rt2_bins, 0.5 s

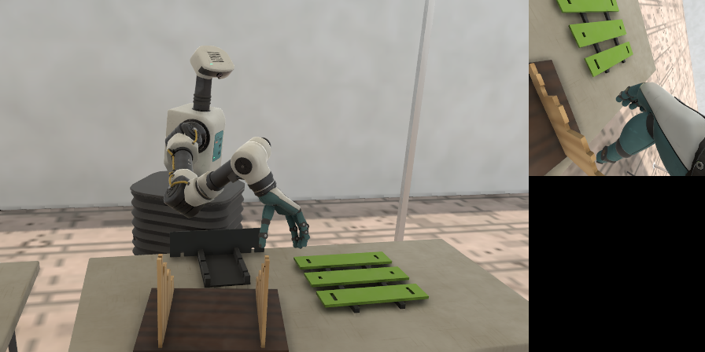R 488 -607 239, 14 -38 -91, 68 71 -19, 90, tips 15 -6 125, 21 99 125, 4 99 126, -12 100 122, -27 98 106. Base. Camera 741 -1730 746, -25 93 -28, 96 27 5

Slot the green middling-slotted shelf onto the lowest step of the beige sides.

0 149 172 105 141 123 76 17 128 128 128 128 128 128 128 128 128 128 128 128 128 128 128 128 128 128
